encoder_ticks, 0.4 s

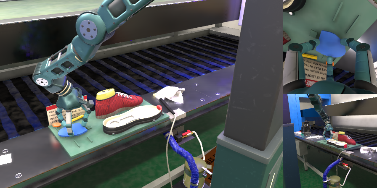R joints -22 46 12 -30 -85 -42, 498 109 834, 0 0 -100, 28 96 1, 65, tips 0 -40 152, 36 21 152, -36 21 153. Torso joints 814. Base. Camera -250 583 1400, 58 -68 -45, -76 -65 0
1799,2566,2186,1702,1077,1571,65,0,-40,152,36,21,152,-36,21,153,814,0,0,2048

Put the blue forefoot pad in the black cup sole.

1799,2454,2461,1701,939,1494,48,0,-33,152,26,15,151,-26,15,151,813,0,0,2048
